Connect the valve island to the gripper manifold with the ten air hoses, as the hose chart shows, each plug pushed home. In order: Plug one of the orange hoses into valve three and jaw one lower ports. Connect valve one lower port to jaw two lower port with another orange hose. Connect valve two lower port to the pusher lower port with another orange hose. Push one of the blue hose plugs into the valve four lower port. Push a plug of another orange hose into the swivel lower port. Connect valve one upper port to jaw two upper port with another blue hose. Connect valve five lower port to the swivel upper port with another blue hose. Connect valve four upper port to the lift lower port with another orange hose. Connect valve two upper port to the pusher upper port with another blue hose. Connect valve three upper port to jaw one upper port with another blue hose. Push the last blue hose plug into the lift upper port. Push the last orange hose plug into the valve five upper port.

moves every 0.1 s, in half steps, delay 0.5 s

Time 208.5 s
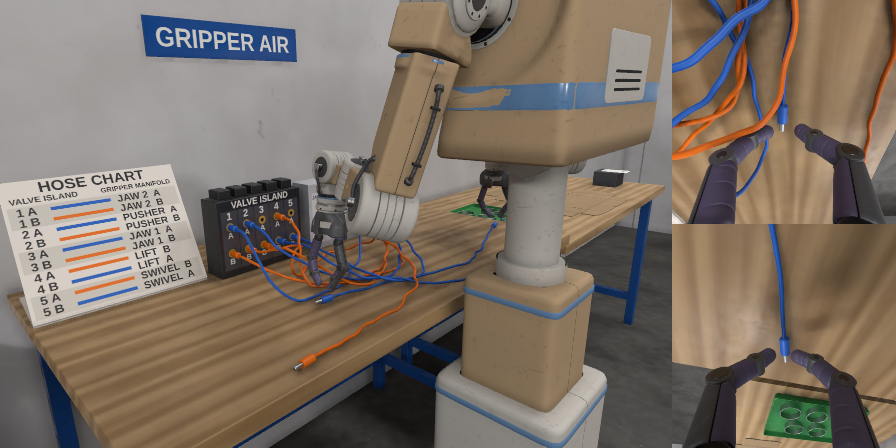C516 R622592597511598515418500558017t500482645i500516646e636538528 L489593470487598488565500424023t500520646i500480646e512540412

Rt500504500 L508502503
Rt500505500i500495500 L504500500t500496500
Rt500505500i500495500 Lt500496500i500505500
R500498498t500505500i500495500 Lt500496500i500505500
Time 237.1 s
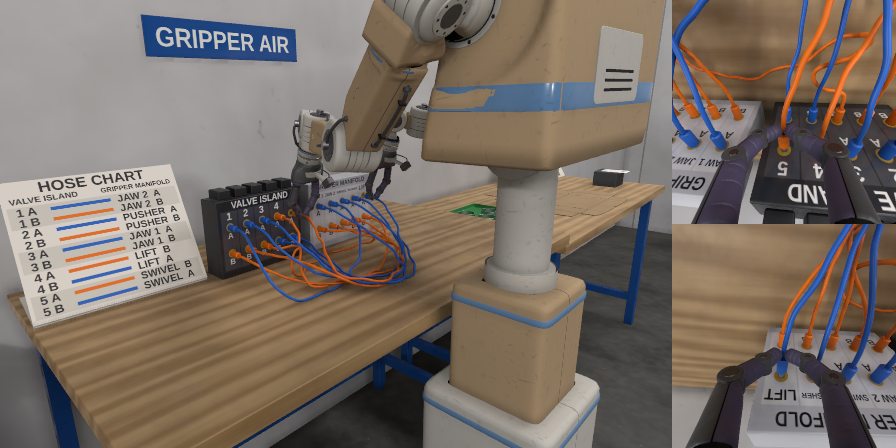C516 R526570582478595522428500431002t500490647i500508647e594523532 L475569534483593532428510432002t500509647i500490648e504520450

R495492509496496496500 L495496507
R491490511 L493496507
R491494509 L489498509
R491496509 L489498509
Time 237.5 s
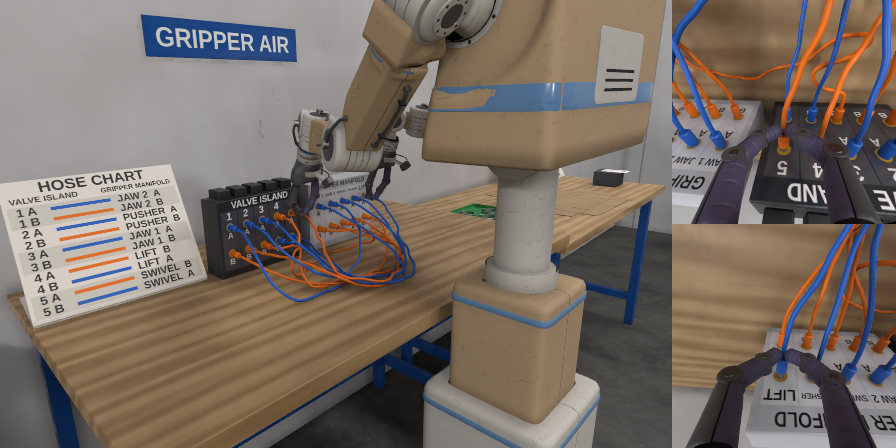C516 R526570582478595522428500430002t500490647i500508647e594522532 L475569534483593532428510432002t500509647i500490648e504520450

R489494511 L491494509
R487492513 L489492511
R485492513 L487492511
R483494514 L485496513
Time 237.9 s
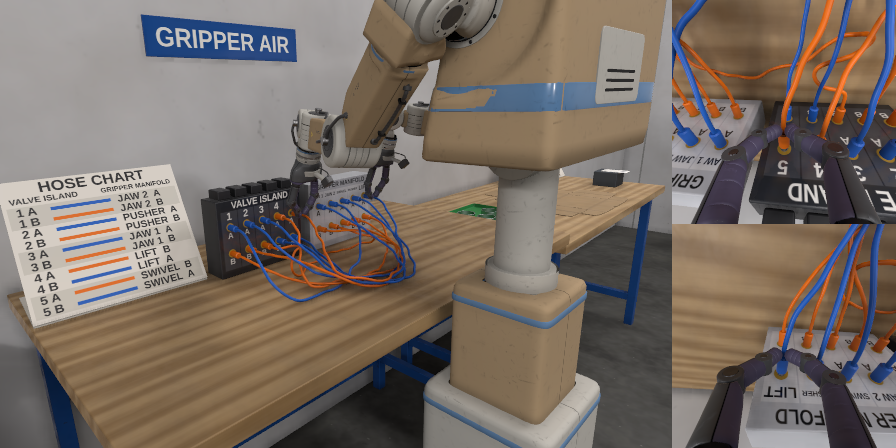C516 R525570583480596520429500429002t500490647i500509647e591519534 L475569535484594531428510431002t500509647i500490648e503518451

L485498513
R491496507 L489498509504498502500
R494498503 L496498502
R496498500 L500496498
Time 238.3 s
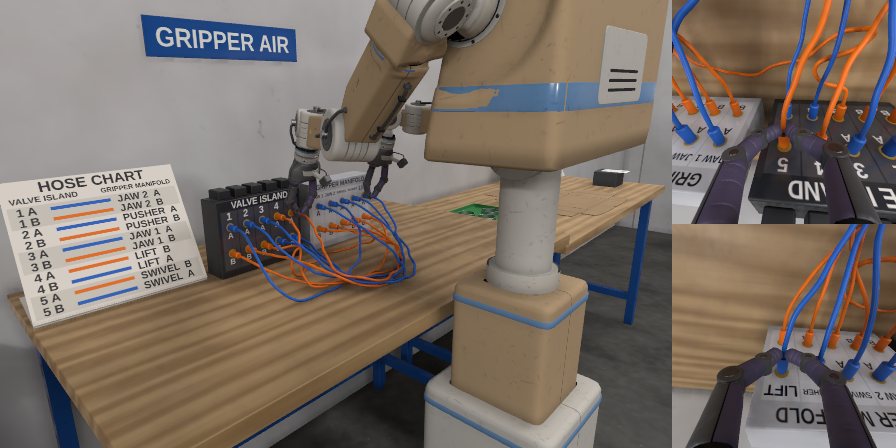C516 R525570584481596519430500429002t500490647i500509647e590517536 L474569536484594531428510431002t500509647i500490648e502516453

R500496498 L502496496
R501496494 L503498494
R505496491 L507496491
R505496491 L507496491
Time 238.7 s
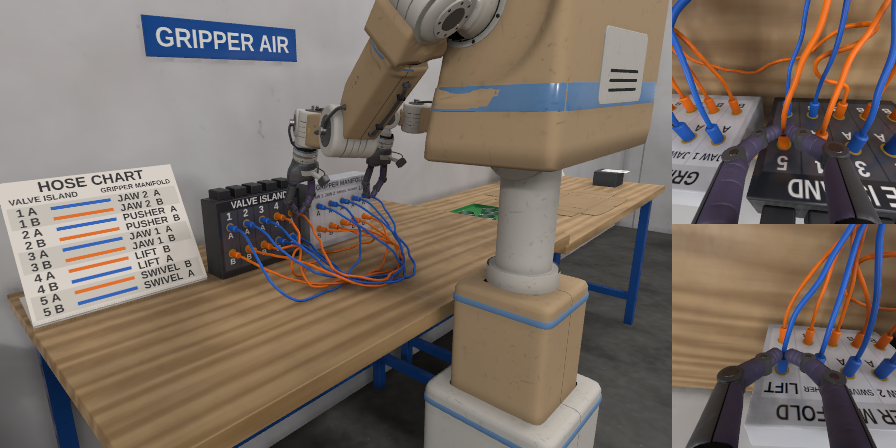C516 R524570584481596519429500429002t500490647i500509647e590516537 L473569537484594531428510431002t500509647i500490648e502515454

R503496492500500500500t500507497 L505496491
hold
R503496494 Li500513494
Lt500490496i500514494
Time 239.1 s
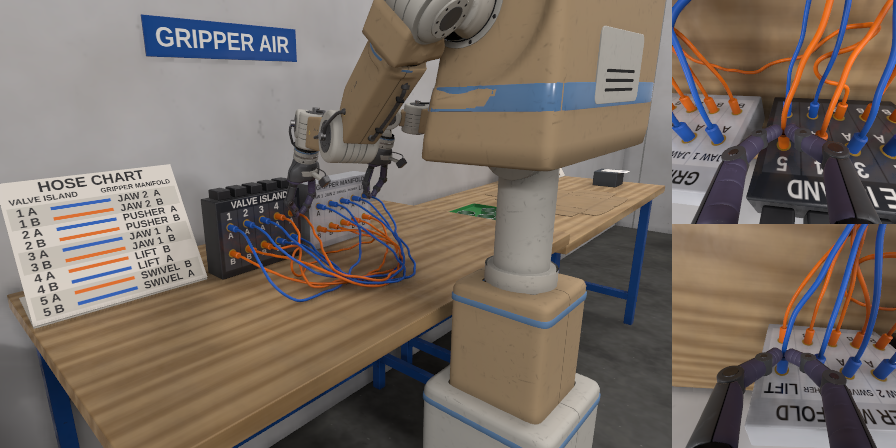C516 R524570584480596520429500429002t500490647i500508647e591518535 L473569536483593531429511431002t500509647i500490648e502517453

R504496496t500505498i500493497 L504496496t500493496i500511495
R502492496t500498499i500502499 L502494498t500501498i500501497
R503480494t500491499i500510499 L505480491t500509499i500492499
R509466487t500495500i500505500 L511464485t500506499i500496499
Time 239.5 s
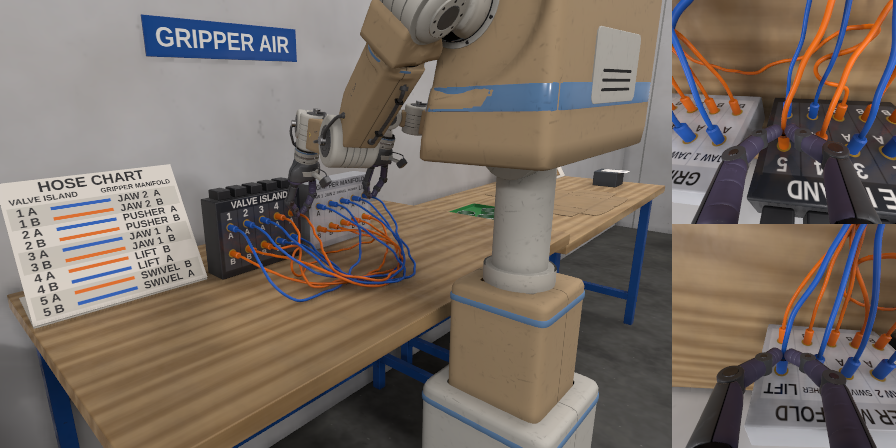C516 R524570584480596520429500429002t500490647i500508647e591519535 L474569536483593532429511431002t500509647i500490648e503519451

R519462466507500507500t500489500i500513501 L517460462503500508500t500511500i500488500
R529468443515502515500t500481500i500520500 L520466436508500517500t500519500i500480500
R529470419524506522500t500471500i500531500 L514472408513502527500t500529500i500469500
R513470400533506529500t500465500i500537500 L498476388517502533500t500536500i500463500
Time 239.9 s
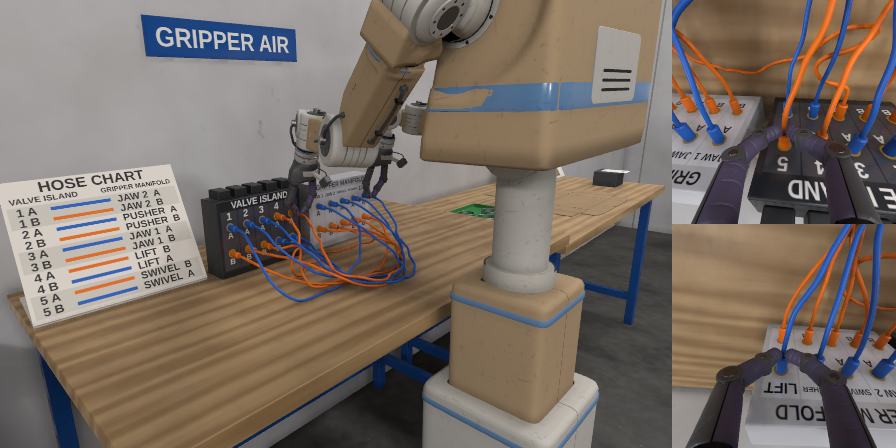C516 R524569584480596520429500429003t500489646i500509646e591519535 L474569536483593532429511431003t500510646i500491647e503518452

R496474396529504528500 L488480389515502529500i500471500
R491482402520502520500 L483482403512502521500
R493488424509500511500 L483486425507500513500
R495492444503498506500t500500499i500501499 L487490443t500499500i500500499
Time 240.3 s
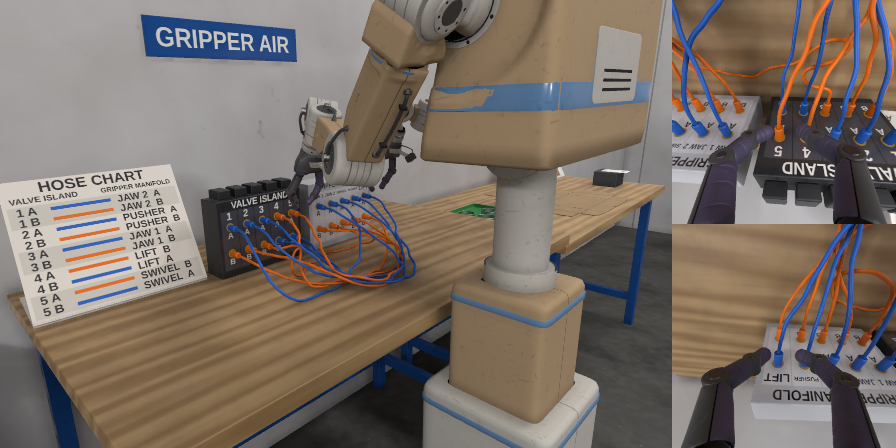C516 R529562576473592527428500430036t500472646i500525647e594526527 L477561527475590536428507431035t500527646i500476646e504525444

R497494466t500497500i500503500 L493494465t500503500i500497500
Rt500497500i500503500 L499496484498500500500t500503500
Ri500503500 Li500497500
hold
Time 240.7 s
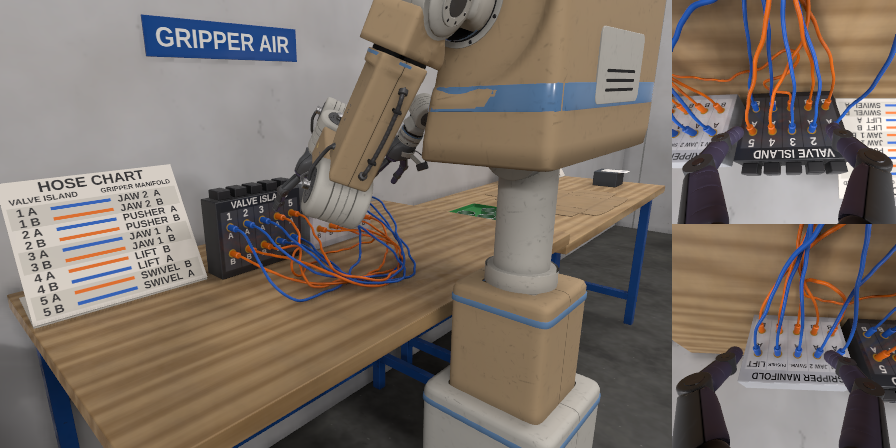C516 R528557556460579545426501433097t500443646i500556647e612535525 L474557505459579545426501433098t500558646i500443647e496535418

hold
hold
hold
hold
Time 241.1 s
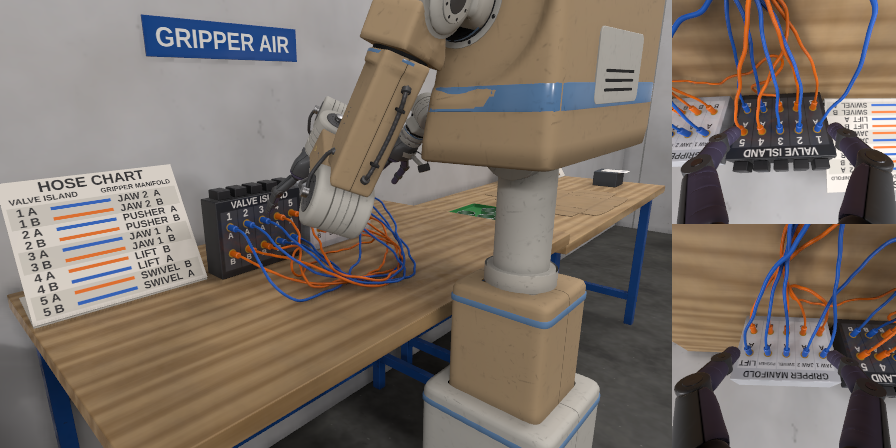C516 R527556550458579545427500432103t500440646i500559647e613534526 L472556499458579545426500433103t500560646i500440647e496536410

L502498500
hold
hold
L502496500
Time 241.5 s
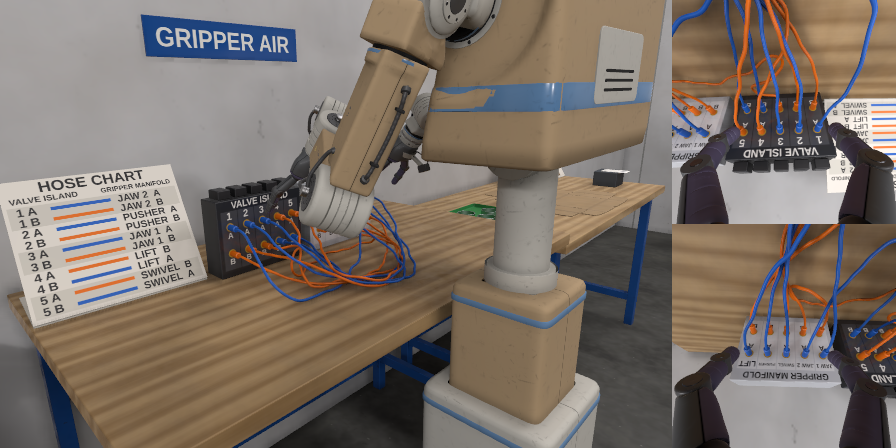C516 R527556550458579545427500432104t500439646i500560647e613535526 L472556499458579545426500432104t500561646i500440647e496536410

hold
hold
hold
hold
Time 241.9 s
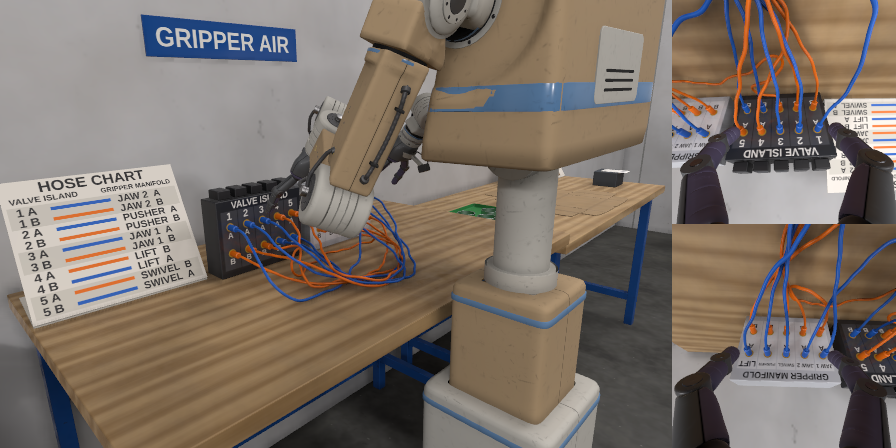C516 R527556550458579545427500432104t500439646i500560647e613535526 L472556500458579545426500432104t500561646i500440647e496536410

done
